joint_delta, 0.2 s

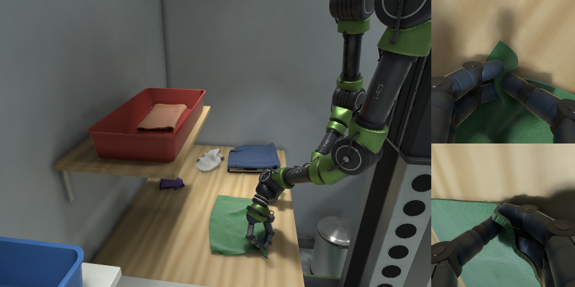R joints -47 -22 64 -108 -53 -37, 325 -161 31, 54 0 -84, -83 13 -54, 0, tips 0 -7 145, 12 4 146, -12 3 146. L joints -41 1 56 -51 -73 -93, 341 136 30, -15 37 -92, 86 51 6, 0, tips 0 6 141, 12 -8 145, -12 -7 144. Torso joints 840. Base. Camera 392 937 806, 13 -89 -43, -99 -14 0

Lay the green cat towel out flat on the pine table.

R580486507417546534500t500532478i500476485m500474485 L452495500468511512500t500479488i500519489m500518491 B500500500
